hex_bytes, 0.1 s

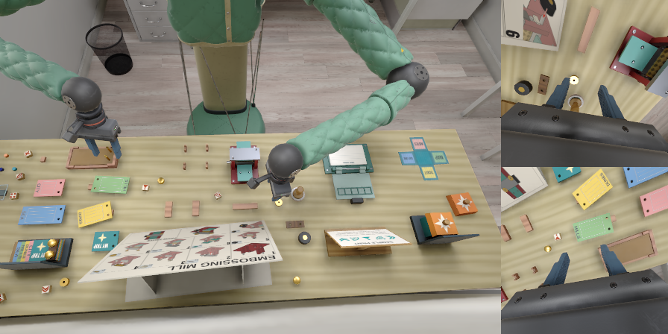R -420 769 400, -4 95 -31, -100 -2 9, 59. L 102 825 307, -4 100 0, -19 -1 98, 54. Base. Camera 1722, 3 91 42, 100 -4 0

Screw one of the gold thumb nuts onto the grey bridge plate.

80080080080080080076C7C97CF889800800800835800800800
